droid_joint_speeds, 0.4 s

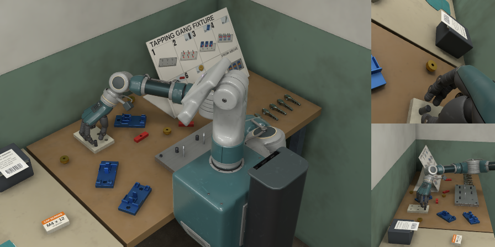R joints 75 25 -72 60 102 -63 -49, 670 -21 48, 3 7 -100, 26 96 7, 19, tips 15 30 125, 24 63 125, 6 64 125, -10 41 66, -21 39 60. Torso joints 599. Base. Camera -507 643 1159, 57 -53 -62, -68 -73 0

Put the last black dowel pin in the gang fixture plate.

[-0.02, 0.00, 0.00, 0.00, -0.01, 0.02, -0.01, 0.94, 0.000, 0.010, 0.000, 0.000, -0.011, 0.000, 0.002, -0.008, 0.000, 0.000, 0.000, 0.000, 0.000, 0.000, 0.000, 0.000, 0.000, 0.000, 0.000]
